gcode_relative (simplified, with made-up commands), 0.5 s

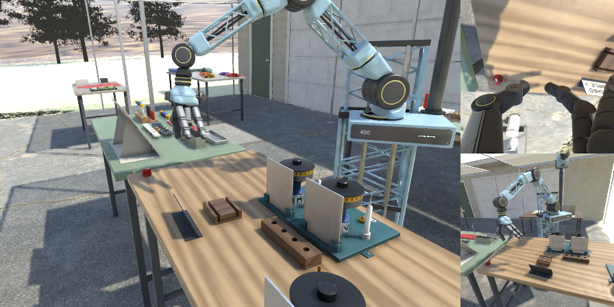R 456 -699 1050, 17 -4 -98, 59 81 7, 26, tips 0 -26 176, 30 123 159, 0 24 178, -30 125 157. Base. Camera 1430 -121 1362, -88 -34 -33, -36 93 -3

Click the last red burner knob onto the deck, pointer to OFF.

G91 G1 X0.6 Y-115.5 Z-43.8 A-0.2 B-0.5 C1.0 S26.0
